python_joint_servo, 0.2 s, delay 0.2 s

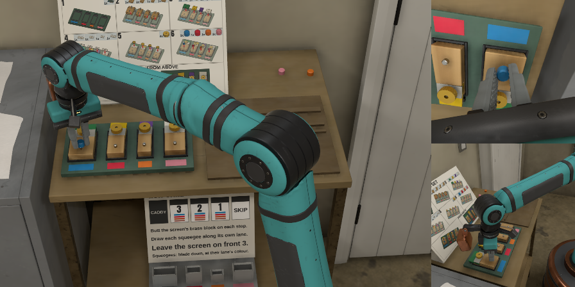R joints -29 9 93 0 78 26, 665 336 61, 0 0 -100, -6 100 0, 17. Camera -591 485 1211, 68 -26 -69, -37 -93 -1
arm.servo_j([-0.507, 0.165, 1.617, 0.001, 1.353, 0.451])
arm.gripper.move(0.017)

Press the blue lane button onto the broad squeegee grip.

arm.servo_j([-0.508, 0.169, 1.629, 0.001, 1.337, 0.450])
arm.gripper.move(0.000)
